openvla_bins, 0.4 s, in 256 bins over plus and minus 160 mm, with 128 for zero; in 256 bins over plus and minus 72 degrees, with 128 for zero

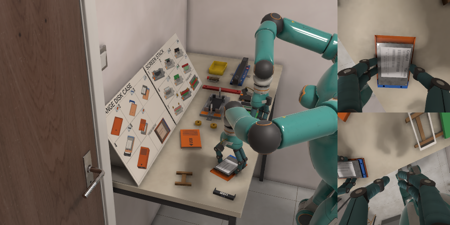R 347 44 1647, 0 86 52, 68 -38 62, 17, tips 0 -18 145, 12 17 147, -12 16 147. L 229 196 1585, 1 86 51, -74 -34 59, 66, tips 0 42 145, 12 -41 147, -12 -41 147. Base. Camera 1010, 0 -86 -52

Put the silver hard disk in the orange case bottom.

128 128 128 128 128 128 35 128 128 128 128 128 128 128 128 128 128 127 127 128 128 128 140 128 142 130 128 116 129 128 116 129 128 128 128
